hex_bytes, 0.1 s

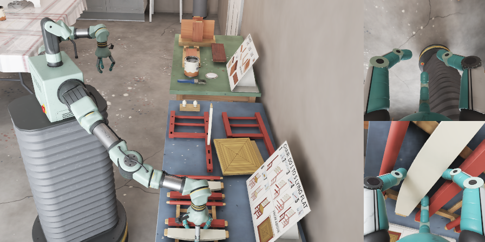R 92 1214 995, 0 100 0, 2 0 100, 70, tips 0 -44 147, 36 23 147, -36 23 147. L -454 991 2049, 0 100 0, 100 0 3, 53, tips 0 34 147, 30 -17 146, -30 -17 146. Base. Camera 1244, 1 56 83, 100 -2 0

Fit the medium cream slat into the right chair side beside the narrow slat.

800800800800800800A788008777DF79C7BE7D18647BE7D0800800800800800800A00800800800800800800800800800800800800
